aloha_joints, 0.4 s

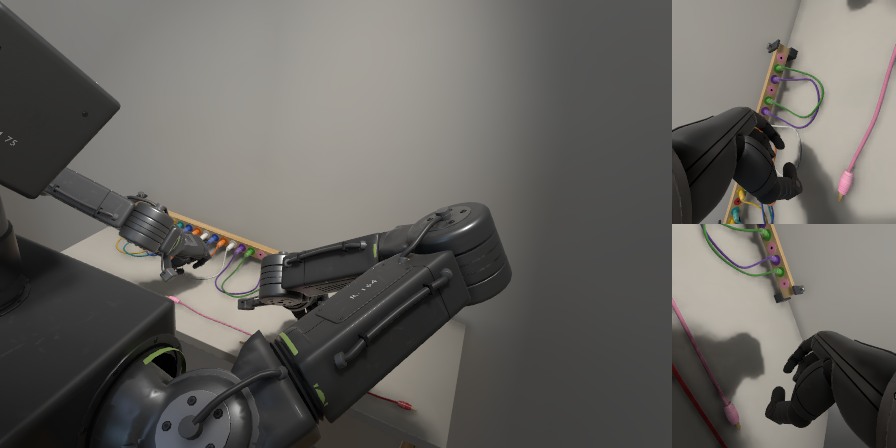R joints 118 33 -135 127 45 -67 87, 482 -154 64, 10 -35 -93, 97 26 1, 11, tips 14 23 90, 14 56 92, 5 36 62, -8 34 55, -18 33 50. L joints 95 44 -110 125 38 -74 63, 493 138 61, 16 32 -93, -91 41 -2, 10, tips 15 -23 91, 14 -56 91, 5 -36 62, -8 -34 55, -18 -33 50. Torso joints 641. Base. Camera -112 -333 647, 84 23 -50, 35 -92 16
[1.651, 0.769, -1.915, 2.189, 0.669, -1.292, 1.104, 0.13, 0.015, -0.023, 0.091, 0.014, -0.056, 0.091, 0.005, -0.036, 0.062, -0.008, -0.034, 0.055, -0.018, -0.033, 0.050, 2.051, 0.578, -2.364, 2.223, 0.783, -1.162, 1.518, 0.13, 0.014, 0.023, 0.090, 0.014, 0.056, 0.092, 0.005, 0.036, 0.062, -0.008, 0.034, 0.055, -0.018, 0.033, 0.050, 0.641, 0.000, 0.000, 0.000]

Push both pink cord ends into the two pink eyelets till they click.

[1.832, 0.611, -2.165, 2.229, 0.814, -1.445, 1.644, 0.13, 0.014, -0.022, 0.091, 0.015, -0.056, 0.091, 0.005, -0.036, 0.062, -0.008, -0.034, 0.055, -0.018, -0.033, 0.049, 1.995, 0.559, -2.366, 2.252, 0.880, -1.365, 1.825, 0.14, 0.015, 0.023, 0.090, 0.014, 0.056, 0.092, 0.006, 0.036, 0.062, -0.008, 0.034, 0.055, -0.018, 0.033, 0.049, 0.639, 0.000, 0.000, 0.000]
